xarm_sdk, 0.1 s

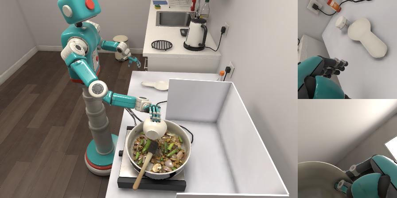R 441 -441 288, 19 -97 -14, 47 -3 88, 0, tips 11 26 82, 14 33 83, 3 31 81, -7 27 79, -17 30 72. L 269 222 115, 0 0 -100, -100 0 0, 63, tips 10 8 81, 14 -69 82, 3 -70 83, -8 -70 80, -19 -69 68. Camera 424 -909 813, -3 75 -66, 100 5 1
right.set_servo_cartesian([440.6, -441.3, 287.6, 98.7, 27.0, 15.3])
right.set_gripper_position(0)
right.move_thumb(10.8, 25.6, 81.8)
right.move_index(14.5, 32.9, 82.9)
right.move_middle(2.8, 31.3, 81.5)
right.move_ring(-7.0, 26.6, 79.5)
right.move_little(-17.4, 30.1, 72.4)
left.set_servo_cartesian([268.8, 221.6, 115.5, 179.9, 0.1, -90.0])
left.set_gripper_position(850)
left.move_thumb(9.9, 7.6, 81.3)
left.move_index(13.9, -69.4, 82.1)
left.move_middle(2.6, -69.7, 82.7)
left.move_ring(-8.3, -70.3, 80.2)
left.move_little(-18.6, -68.6, 67.6)

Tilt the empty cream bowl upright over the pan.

right.set_servo_cartesian([438.1, -455.9, 276.9, 107.9, 22.9, 17.6])
right.move_thumb(14.6, 61.9, 52.7)
right.move_index(9.9, 6.3, 63.2)
right.move_middle(3.6, 17.0, 70.5)
right.move_ring(-6.7, 25.0, 78.6)
right.move_little(-17.3, 30.1, 72.6)
left.set_servo_cartesian([268.9, 221.4, 115.5, 179.9, 0.1, -90.0])
